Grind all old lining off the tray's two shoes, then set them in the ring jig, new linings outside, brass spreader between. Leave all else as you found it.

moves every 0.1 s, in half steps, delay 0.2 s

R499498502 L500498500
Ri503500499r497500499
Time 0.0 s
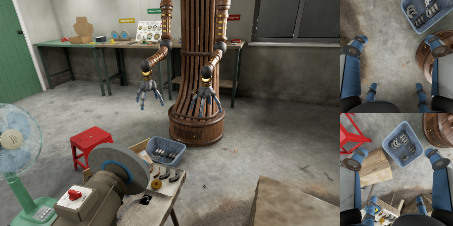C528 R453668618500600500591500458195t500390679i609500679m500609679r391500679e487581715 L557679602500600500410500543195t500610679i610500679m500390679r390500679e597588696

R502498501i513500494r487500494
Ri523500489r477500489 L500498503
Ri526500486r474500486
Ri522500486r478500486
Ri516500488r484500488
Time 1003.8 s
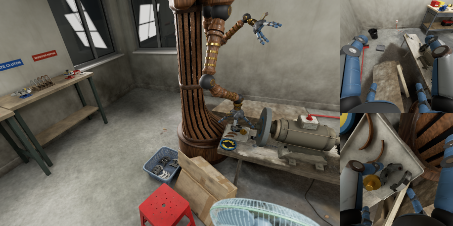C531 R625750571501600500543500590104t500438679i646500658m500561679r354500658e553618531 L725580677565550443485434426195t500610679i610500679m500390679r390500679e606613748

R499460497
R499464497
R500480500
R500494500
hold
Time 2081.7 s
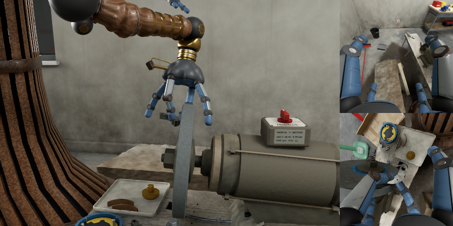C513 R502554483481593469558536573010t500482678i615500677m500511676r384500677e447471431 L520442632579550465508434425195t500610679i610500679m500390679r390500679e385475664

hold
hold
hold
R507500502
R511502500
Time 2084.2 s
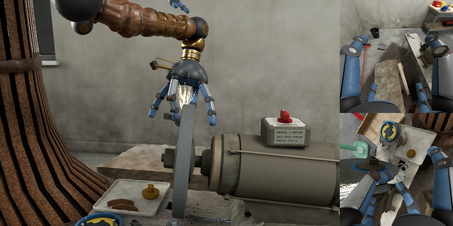C513 R504554483481593469558536573010t500481679i615500677m499511675r384500677e448471432 L519442632579550465508434425195t500610679i610500679m500390679r390500679e385475664

hold
hold
hold
hold
hold
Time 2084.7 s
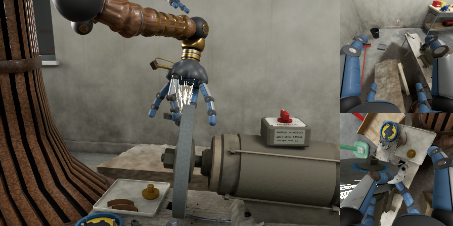C513 R505554483481593469559536572010t500481679i615500677m499511675r384500677e449471432 L519442632579550465508434425195t500610679i610500679m500390679r390500679e385475664

hold
Rm503483489
hold
hold
R506504500
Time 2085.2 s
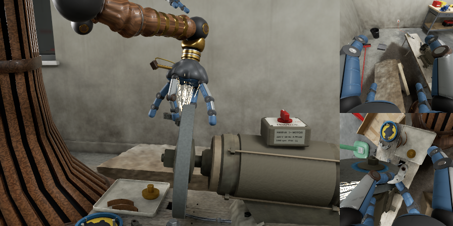C513 R505554483481593469559536572010t500481679i615500677m499511675r384500677e449471432 L519442632579550465508434425195t500610679i610500679m500390679r390500679e385475664

hold
hold
hold
hold
hold
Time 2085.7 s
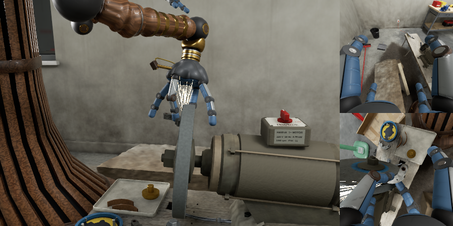C513 R505554483480593469559536573010t500481679i615500677m499511675r384500677e448471432 L519442632579550465508434425195t500610679i610500679m500390679r390500679e385475664

hold
Rt499517490m504484489
hold
hold
hold
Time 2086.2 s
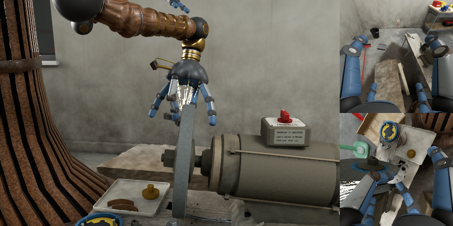C513 R505554482480593469559536572010t500481679i615500677m499511675r384500677e449471432 L519442632579550465508434425195t500610679i610500679m500390679r390500679e385475664

hold
hold
hold
hold
hold
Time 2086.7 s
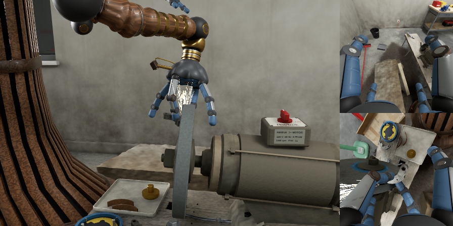C513 R505554483480593469559536572010t500481679i615500677m499511675r384500677e449471432 L519442632579550465508434425195t500610679i610500679m500390679r390500679e385475664

hold
hold
hold
hold
hold
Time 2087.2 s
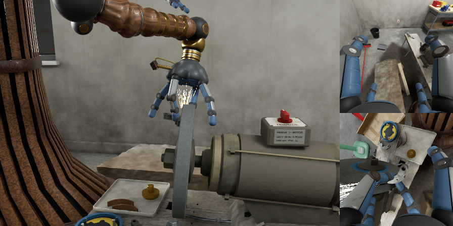C513 R505554483480593469559536572010t500481679i615500677m499511675r384500677e449471432 L519442632579550465508434425195t500610679i610500679m500390679r390500679e385475664

Rt499517490m505484490
R500502503
R493502504
R486500505
R484500504e489494483
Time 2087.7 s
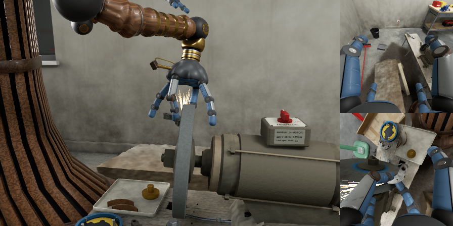C513 R504554483481593469559536573009t500482679i615500677m499511675r384500677e448471432 L520442632579550465508434425195t500610679i610500679m500390679r390500679e385475664

R488496508
R494490520
R498488521
R501494513
hold
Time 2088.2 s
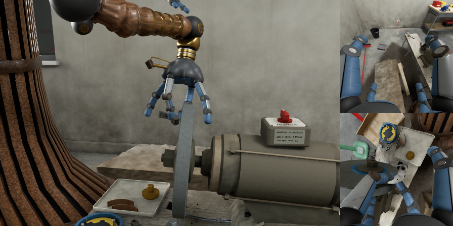C513 R501552485481593469558536573009t500482679i615500677m500511675r384500677e447472432 L519442632579550465508434425195t500610679i610500679m500390679r390500679e385475664

hold
hold
hold
hold
hold
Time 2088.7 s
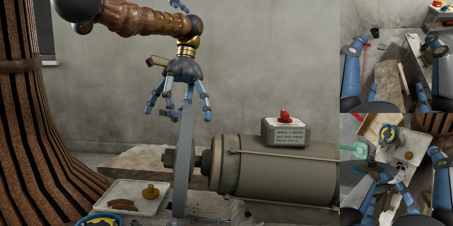C513 R501552486481593469558536573009t500482679i615500677m500511675r384500677e448472432 L520442632579550465508434425195t500610679i610500679m500390679r390500679e385475664

hold
hold
hold
R491464514
R479430525503494500500
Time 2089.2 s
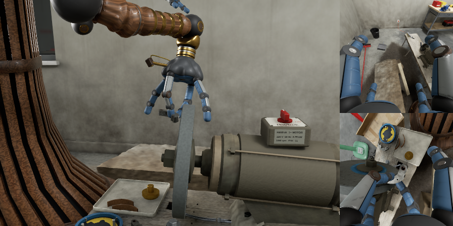C513 R501552486481593469558536573009t500482679i615500677m500511675r384500677e448472432 L519442632579550465508434425195t500610679i610500679m500390679r390500679e385475664

R465428516514472498500e481466441
R455442498526448495500e467438397
R450452487531434493500e454416377
R448460485532430490500e447400375
R450464484529428487500e444388380
